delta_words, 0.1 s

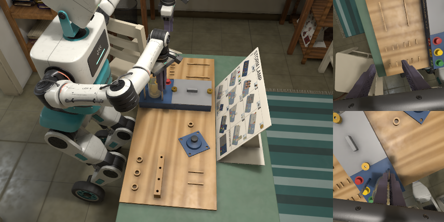R -36 910 898, 0 100 0, -66 0 -75, 6. L -3 861 1219, 0 100 0, -19 0 -98, 71. Base. Camera 1049, -1 77 64, 100 2 0

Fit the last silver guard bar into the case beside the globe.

R right 0 open 40 B500500500
